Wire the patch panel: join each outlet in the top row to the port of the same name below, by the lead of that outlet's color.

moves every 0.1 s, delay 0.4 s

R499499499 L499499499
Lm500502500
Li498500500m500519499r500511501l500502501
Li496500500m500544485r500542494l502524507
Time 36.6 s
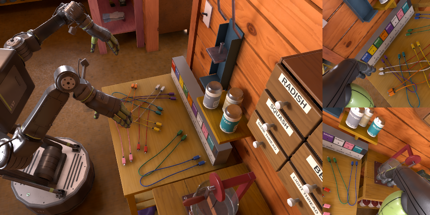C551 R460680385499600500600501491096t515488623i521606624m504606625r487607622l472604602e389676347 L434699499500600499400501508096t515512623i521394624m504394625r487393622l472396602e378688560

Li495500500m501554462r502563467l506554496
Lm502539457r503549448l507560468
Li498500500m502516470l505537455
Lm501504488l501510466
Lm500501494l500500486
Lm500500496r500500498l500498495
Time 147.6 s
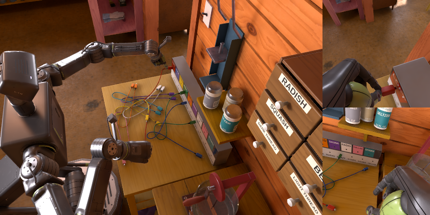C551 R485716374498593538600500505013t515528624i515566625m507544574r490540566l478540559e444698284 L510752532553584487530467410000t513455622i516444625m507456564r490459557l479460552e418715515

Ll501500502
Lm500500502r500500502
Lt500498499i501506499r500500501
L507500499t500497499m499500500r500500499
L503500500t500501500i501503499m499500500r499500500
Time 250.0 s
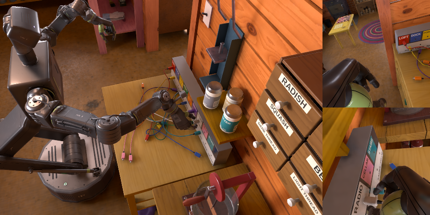C551 R544754434567563538520534408012t515528624i515567625m506543571r490541563l478540557e453702387 L432716546519593468414500448012t515473624i515434625m506457574r490460566l479460559e361713599

R477483497499498500500e491488484
R474481504498494501500
R474486518496489501500l500499501
R477492531495484501500
R479496538494482501500
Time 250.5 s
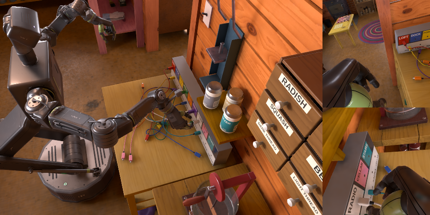C551 R537749431567563538520534408012t515528624i515566625m506543573r490541566l479540559e451700382 L432716546519593468414500448012t515473624i515434625m506457574r490460566l479460559e361713599

R480497539494482501500
R480497540494482500500
R479498539494482499500e505493514
R479499539494482499500
R480500539494483499500
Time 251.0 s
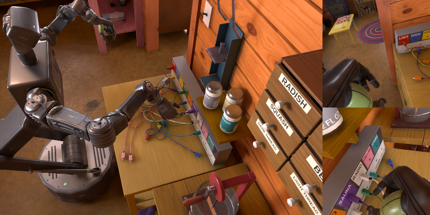C551 R524744446555568548543526414012t515528624i515566625m506543574r490541566l479539560e449695380 L432716546519593468414500448012t515473624i515434625m506457574r490460566l479460559e361713599

R481503538494483499500
R481507536494482498500
R481511534495482498500
R482515533495483498500
R484520531495483497500e506506519
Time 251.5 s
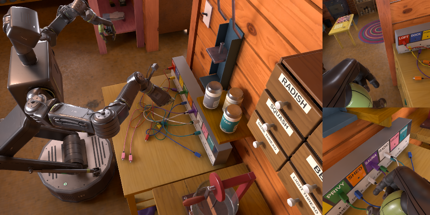C551 R513744468538574555569516430012t515528624i515566625m506543574r490541566l479539560e452692388 L432716546519593468414500448012t515473624i515434625m506457574r490460566l479460559e361713599

R485523529495483496500e505505517
R487523524496484496500e505510516
R489521520497487497500
R492517514498490498500
R494512509498493499500
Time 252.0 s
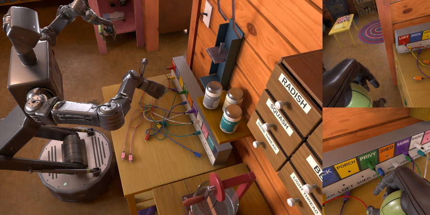C551 R503753487523579557589506455012t515528624i515566625m506543574r490541566l479539560e456694398 L432716546519593468414500448012t515473624i515434625m506457574r490460566l479460559e361713599

R497506504499496499500
hold
hold
hold
R500500496
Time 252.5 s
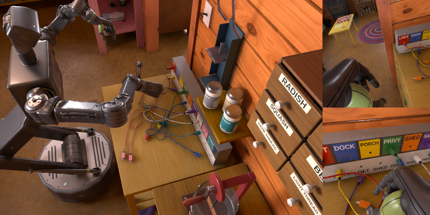C551 R499763496515581556597500474012t515528624i515566625m506543574r490541566l479539560e457699404 L432716546519593468414500448012t515473624i515434625m506457574r490460566l479460559e361713599

R500501493
R500503490
R500504488
R501507485
R501511482
R501516484
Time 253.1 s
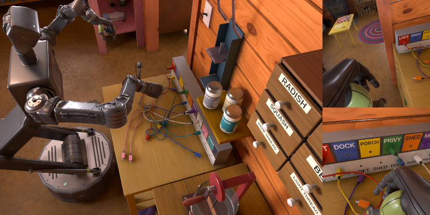C551 R499763495515581557597500475012t515528624i515566625m506543574r490541566l479539560e457699403 L432716546519593468414500448012t515473624i515434625m506457574r490460566l479460559e361713599

R501518491
R502515504
R503510515
R502506521
R502503521e503502521
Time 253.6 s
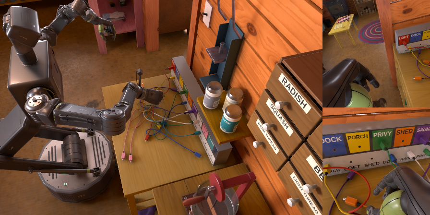C551 R500769487515581557597500474012t515528624i515566625m506543574r490541566l479539560e456703397 L432716546519593468414500448012t515473624i515434625m506457574r490460566l479460559e361713599

R501501517e503501518
R501500512e501500512
R500500507e501500509
R500500505t500502500i500499500
R500499504t501509498i501492498m500500499r500500499l500501499
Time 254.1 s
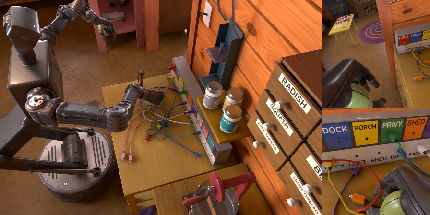C551 R501775495515581557597500475012t515528624i515566625m506543574r490541566l479539560e458707405 L432716546519593468414500448012t515473624i515434625m506457574r490460566l479460559e361713599

Rt501515496i502485496m500500497r500500497l501500497
R499499500t501514496l501501497
Rt501505499i501495499m500500497r500500497
Rt500496501i499504501m500500497r500500497l501501498
Ri499503501m500500497l500500498
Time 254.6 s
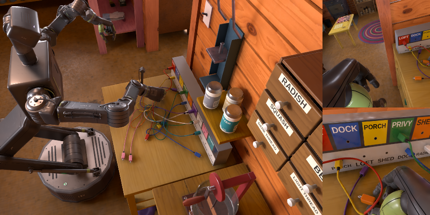C551 R502775500515581557597500475008t515531624i515564625m506543574r490541566l478539559e459707410 L432716546519593468414500448012t515473624i515434625m506457574r490460566l479460559e361713599

Rt500499500i499500500m500501500r500500499l500500499
R500499501t501506499i501494499r500500501l500500501
R499499502t501511497i502489497m500501499r500501499l500500499
Rt501512497i502489497m500500497r500501498l500501498
Rt501511497i502489497r500500497
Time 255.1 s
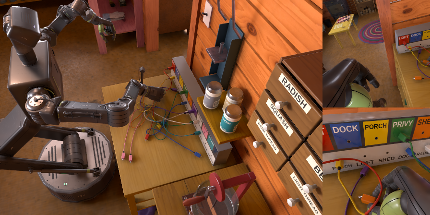C551 R501775500515581557597500474006t515532624i515562625m507543568r490541561l479540555e459707410 L432716546519593468414500448012t515473624i515434625m506457574r490460566l479460559e361713599

Rt501511497m500500497r500501497l500501498
Rt501512497i501488496m500500497l500501498
Ri501488496r499501498
Rm500501498r499501498
R499499497
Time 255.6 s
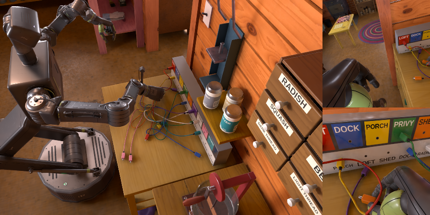C551 R501776501515581557597500474002t515535623i516560625m507544566r490541559l479541554e459707411 L432716546519593468414500448012t515473624i515434625m506457574r490460566l479460559e361713599

R499499495
R498499492t501513496i502487496l500500499
R497498488
R495498482
R494497477
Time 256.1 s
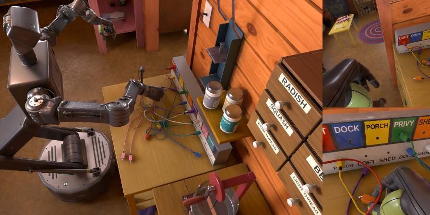C551 R501775500515581557597500475003t515535624i516560625m507545563r490543556l478542552e459707410 L432716546519593468414500448012t515473624i515434625m506457574r490460566l479460559e361713599

R494495475
R494492476
R495486481
R496481486500499500500
R497481491
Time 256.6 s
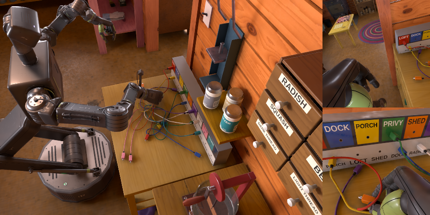C551 R499775493515581557597500474003t515535624i516560625m507545563r490543556l478542551e458707403 L432716546519593468414500448012t515473624i515434625m506457574r490460566l479460559e361713599

R498485495
R499489497
R499491498
R499494498
hold
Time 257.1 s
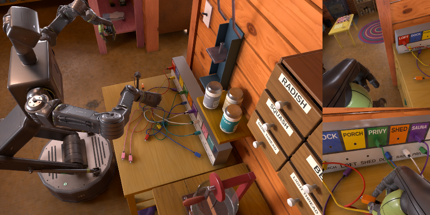C551 R497768484515581557597500475003t515535624i516560625m507545563r490543556l478542551e455702393 L432716546519593468414500448012t515473624i515434625m506457574r490460566l479460559e361713599

hold
hold
R501496499500503501500t502521492i504479491m500500501r500500501l501500501e500494502
R502493498500505502500t503527488i505473487e501494506
R504490497501508502500t503528488i505472487e501494505
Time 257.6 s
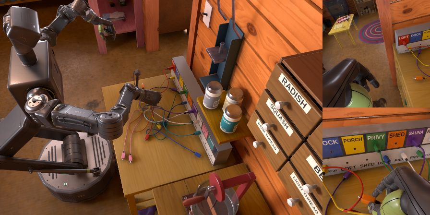C551 R497764483515581557597500475003t515535624i516560625m507545563r490543556l478542551e455700391 L432716546519593468414500448012t515473624i515434625m506457574r490460566l479460559e361713599

R506487495501511503500m500500499r500500499
R508487492501514505500t504527488l500500499
R510486491502515505500
R511487490502516505500
R512489489502517505500
